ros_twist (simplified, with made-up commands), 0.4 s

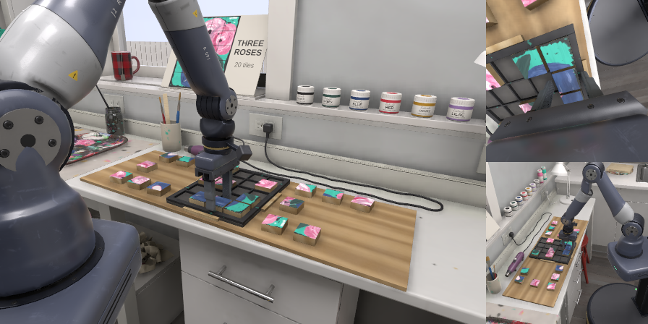R 382 -212 40, 1 0 -100, -87 50 -1, 56. Base. Camera -275 -266 381, 94 0 -35, 0 -100 1

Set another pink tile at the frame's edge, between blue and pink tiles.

twist: {linear: {x: -0.046, y: -0.080, z: 0.050}, angular: {x: 0.00, y: 0.00, z: 0.00}}
gripper: {position: 0.056}
cmd_vel: {linear: {x: 0.000, y: 0.000}, angular: {z: 0.000}}
